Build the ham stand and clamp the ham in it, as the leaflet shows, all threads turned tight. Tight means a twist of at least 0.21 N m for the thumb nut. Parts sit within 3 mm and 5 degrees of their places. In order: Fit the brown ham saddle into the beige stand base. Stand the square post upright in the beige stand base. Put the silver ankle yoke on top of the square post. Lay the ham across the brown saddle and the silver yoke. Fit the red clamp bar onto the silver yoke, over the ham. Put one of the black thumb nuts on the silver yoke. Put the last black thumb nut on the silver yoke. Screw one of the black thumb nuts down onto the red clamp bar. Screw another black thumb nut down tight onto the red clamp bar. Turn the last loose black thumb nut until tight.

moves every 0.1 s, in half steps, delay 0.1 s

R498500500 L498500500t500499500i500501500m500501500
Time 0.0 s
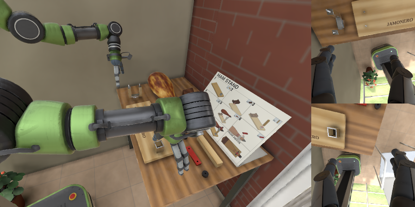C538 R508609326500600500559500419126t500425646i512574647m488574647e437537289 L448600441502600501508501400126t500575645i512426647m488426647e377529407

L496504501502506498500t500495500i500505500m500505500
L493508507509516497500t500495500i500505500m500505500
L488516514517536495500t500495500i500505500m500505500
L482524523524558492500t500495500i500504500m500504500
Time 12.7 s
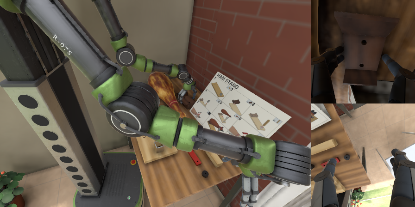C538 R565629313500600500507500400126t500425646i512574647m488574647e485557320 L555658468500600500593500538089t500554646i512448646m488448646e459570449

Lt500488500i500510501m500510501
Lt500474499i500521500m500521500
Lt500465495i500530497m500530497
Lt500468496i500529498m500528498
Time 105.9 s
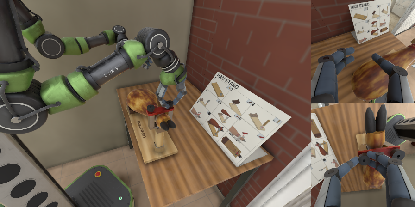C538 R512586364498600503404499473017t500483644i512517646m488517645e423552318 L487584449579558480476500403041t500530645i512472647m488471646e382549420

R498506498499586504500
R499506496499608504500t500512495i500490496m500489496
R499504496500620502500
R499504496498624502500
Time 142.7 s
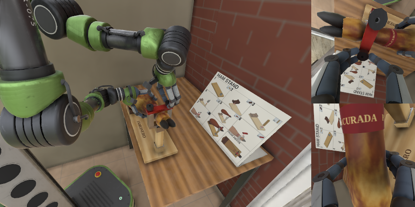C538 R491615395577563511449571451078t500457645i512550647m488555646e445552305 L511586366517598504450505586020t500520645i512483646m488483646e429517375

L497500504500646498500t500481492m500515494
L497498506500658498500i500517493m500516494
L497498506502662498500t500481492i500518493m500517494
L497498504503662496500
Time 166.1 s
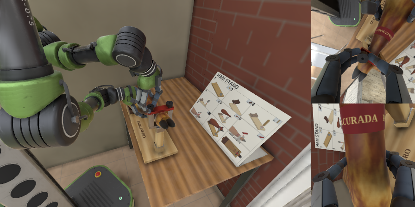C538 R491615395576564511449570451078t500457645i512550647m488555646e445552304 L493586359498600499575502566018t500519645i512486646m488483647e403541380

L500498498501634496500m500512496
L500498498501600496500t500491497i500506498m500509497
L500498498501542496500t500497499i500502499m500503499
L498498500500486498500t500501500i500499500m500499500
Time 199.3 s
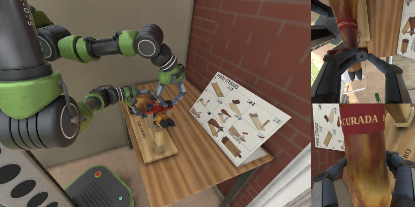C538 R491615395576564512449571451078t500457645i512550647m488556646e445552303 L512587365500600500600500509016t500517643i512482646m488484646e410537385

L496500501
hold
hold
L496500499502496498500
R495492495 L496500499502486498500
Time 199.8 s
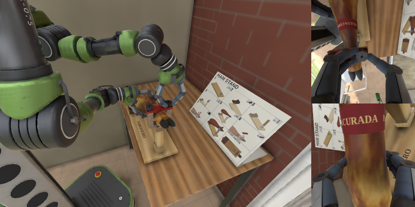C538 R491615395576564512449571451078t500457645i512550647m488556646e445552303 L512587366500600500600501508016t500517643i512482646m488484646e410537385

L498500500500480500500
R495490491 L498500502500476500500
hold
R497490491497502504500
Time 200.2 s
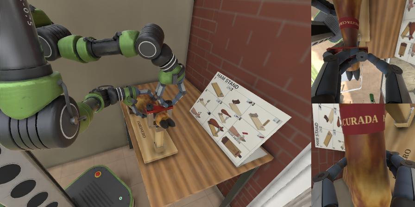C538 R491615395576564512449571451078t500457645i512550647m488556646e445551303 L512587366500600500598501519016t500516643i512482645m488484646e411537384

hold
hold
hold
hold
R495492493 L497500495500498500500
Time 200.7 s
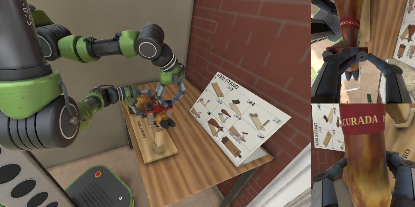C538 R492615395576564512448570451078t500457645i512550647m488556646e445551303 L512587366500600500598500522016t500516643i512482645m488484646e411537384

R495494493500500502500 L497500493500496500500
R497496493 L497500493500494500500
R497498495500500500500 L497500493500494498500
R499500496 Lt500485494i500515494m500512496
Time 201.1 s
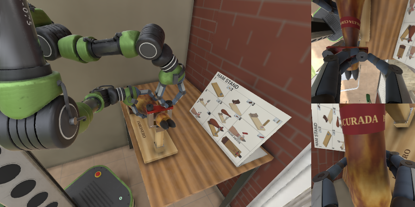C538 R492615395576564512448570451078t500457645i512550647m488555646e445551303 L512587366499600500597501524016t500516643i512483645m488484646e412536384

R498502498 Lt500489497i500512496m500508498
R498504498500500502500
Rt500522496i500477498m500473499 Lt500489496m500509497
Rt500508499i500492500m500491500 Li500511496m500508497
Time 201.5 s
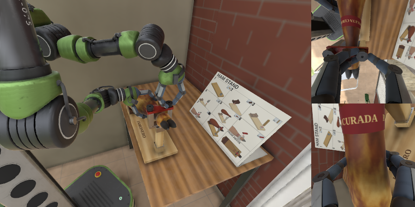C538 R492615395576564513449571451078t500457645i512550647m488555646e444551303 L512586365500600500597500525017t500517644i512483645m488484646e411536384

Rt500499500i500501500m500501500 Lt500490496i500510496m500507497
Rt500498500i500502500m500502500 L498500500i500509497
Rt500497500i500503500m500503500 Lt500491497m500506498
Rt500496500i500503500m500503500
Rt500484500i500510500m500509500
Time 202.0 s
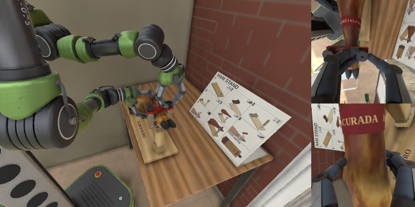C538 R492615394576564513449570451084t500454645i512553646m488558646e444551303 L512586365500600500597500525017t500517644i512483646m488484646e411536384

Rt500486500i500506500m500506500
Ri500503500m500501500
Rt500497500m500496500
R498502500m500494500
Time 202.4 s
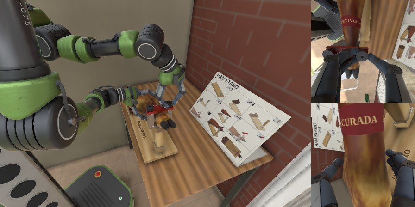C538 R492615394575565512448570451105t500440645i512559647m488563646e444551303 L512586365500600500597500525017t500517644i512483646m488484646e411536384

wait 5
L498500502
hold
hold
Rt500495500i500505500m500505500 L500500502500498500500
R496500499 L500500502500496500500t500493498i500507498m500505499
R492496499 Lt500498499i500502499m500502499
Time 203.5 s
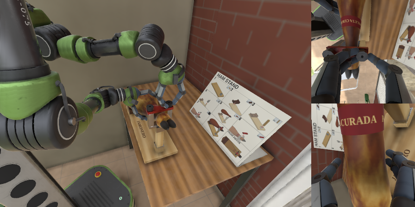C538 R492615394575565512448570451108t500437645i512562647m488561646e444551303 L512586365500600500597500526017t500517644i512483646m488484646e411536384

R484490497i500501500 L500500502500496500500t500501500i500499500m500499500
R470478495 Lt500502500i500498500m500498500
R457466491 L498500500t500503500i500497500m500497500
R444450485 Lt500504500i500496500m500496500
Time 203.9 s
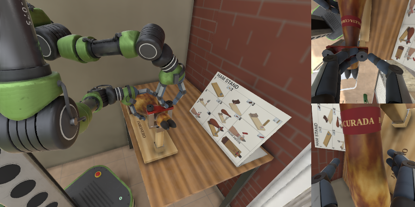C538 R489613394575565512448570451112t500434645i512564647m488564646e445551302 L512586365500600500596500528021t500519644i512480646m488482646e412536384

R437438474 L498500500t500508501i500492500m500490500
R439428452 Lt500507501m500489500
R447424429 L498498500m500493500
R462434407 L498490500t500503500m500498500
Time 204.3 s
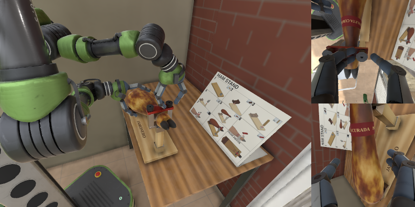C538 R480603389575565513448570451112t500434645i512564647m488564646e452549298 L512586366500600500596500528037t500527645i512473646m488472646e412536383

R477448395 L496480499t500502500m500501500
R487470407 L485458504
R493486428 L470438509t500505500i500495500m500496500
R497496457 L440426521500502500500t500513500i500487500m500487500
